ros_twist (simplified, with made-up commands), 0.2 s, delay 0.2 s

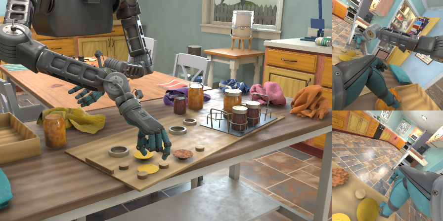R 709 -288 74, 13 0 -99, 99 -1 13, 40, tips 15 9 118, 15 84 119, 6 44 74, -10 40 65. L 317 -259 178, -34 -86 -39, -93 37 -2, 95, tips 15 8 124, 21 -102 125, 4 -102 125, -12 -102 122. Base. Camera 1327 -977 496, -61 73 -30, 77 64 1

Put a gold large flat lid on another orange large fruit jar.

right_twist: {linear: {x: -0.036, y: 0.012, z: -0.034}, angular: {x: 0.01, y: 0.15, z: 0.11}}
right_gripper: {position: 0.015}
right_thumb: {thumb_x: 0.008, thumb_y: 0.098, thumb_z: -0.021}
right_index: {index_x: 0.008, index_y: -0.088, index_z: -0.005}
right_middle: {middle_x: 0.000, middle_y: 0.003, middle_z: -0.014}
right_ring: {ring_x: 0.000, ring_y: 0.000, ring_z: -0.010}
left_twist: {linear: {x: 0.002, y: 0.002, z: -0.171}, angular: {x: 0.12, y: -0.06, z: -0.10}}
left_gripper: {position: 0.095}
left_thumb: {thumb_x: 0.000, thumb_y: 0.000, thumb_z: 0.000}
left_index: {index_x: 0.000, index_y: 0.000, index_z: 0.000}
left_middle: {middle_x: 0.000, middle_y: 0.000, middle_z: 0.000}
left_ring: {ring_x: 0.000, ring_y: 0.000, ring_z: 0.000}
cmd_vel: {linear: {x: 0.000, y: 0.000}, angular: {z: 0.00}}
